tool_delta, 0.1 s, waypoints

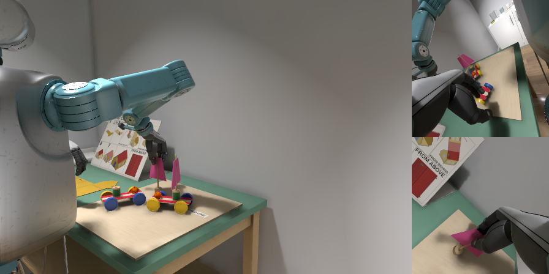R -197 324 1201, 1 100 -4, 67 2 75, 6, tips 15 35 125, 21 58 126, 4 56 126. L -466 320 1030, 10 99 -5, -99 11 6, 39, tips 14 -20 124, 21 -73 125, 4 -73 125. Base. Camera 462, 0 18 98, 100 0 0

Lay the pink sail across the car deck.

R500500499500500500494t500505500i500494500m500495500 L505514499499501500501t500501500i500500500m500500500 B500501501
